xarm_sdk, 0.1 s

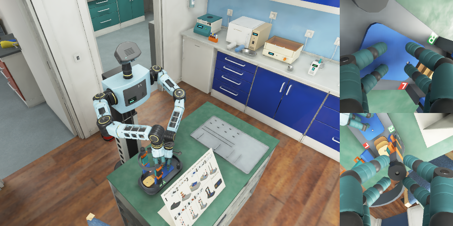R 597 -241 299, 0 0 -100, 88 -48 0, 17, tips 19 -16 131, 19 17 131, -19 17 132, -19 -17 131. L 537 -126 61, 23 -39 -89, 46 -76 45, 24, tips 19 20 132, 19 -20 131, -19 -20 131, -19 20 131. Base. Camera 1158 -712 1314, -52 53 -67, 71 70 -1
right.set_servo_cartesian([596.7, -241.2, 298.9, 179.9, 0.0, 61.2])
right.set_gripper_position(131)
right.move_thumb(18.7, -16.4, 131.4)
right.move_index(18.6, 16.9, 131.4)
right.move_middle(-18.6, 16.9, 131.6)
right.move_ring(-18.6, -16.7, 131.5)
left.set_servo_cartesian([536.6, -126.0, 60.6, 153.1, 0.1, 31.0])
left.set_gripper_position(179)
left.move_thumb(18.5, 19.7, 131.5)
left.move_index(18.6, -20.1, 130.8)
left.move_middle(-18.6, -20.0, 130.9)
left.move_ring(-18.6, 20.1, 131.2)
base.move(0.0, 0.0, 0.0)

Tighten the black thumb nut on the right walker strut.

right.set_servo_cartesian([598.0, -241.8, 298.1, 180.0, 0.0, 96.5])
right.set_gripper_position(39)
right.move_thumb(18.7, -10.5, 131.4)
right.move_index(18.6, 11.0, 131.4)
right.move_middle(-18.6, 11.0, 131.6)
right.move_ring(-18.6, -10.7, 131.5)
left.set_servo_cartesian([537.1, -126.4, 54.6, 153.0, 0.0, 31.1])
left.set_gripper_position(239)
left.move_index(18.6, -27.9, 132.8)
left.move_middle(-18.6, -29.2, 133.9)
left.move_ring(-18.6, 20.0, 131.4)
